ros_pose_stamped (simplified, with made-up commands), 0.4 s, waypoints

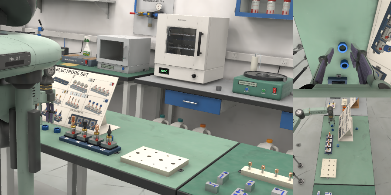R 787 258 50, 0 0 -100, 98 -22 0, 48. Base. Camera -709 -738 584, 93 31 -22, 33 -94 7
pose: {position: {x: 0.7871, y: 0.2576, z: 0.0499}, orientation: {x: 0.780, y: 0.626, z: -0.003, w: 0.000}}
gripper: {position: 0.0484}
base: {forward: 0.0000, left: 0.0000, turn_left: 0.000}

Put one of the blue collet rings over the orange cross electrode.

pose: {position: {x: 0.7878, y: 0.2580, z: 0.0230}, orientation: {x: 0.780, y: 0.626, z: -0.003, w: 0.000}}
base: {forward: -0.0001, left: -0.0001, turn_left: 0.000}
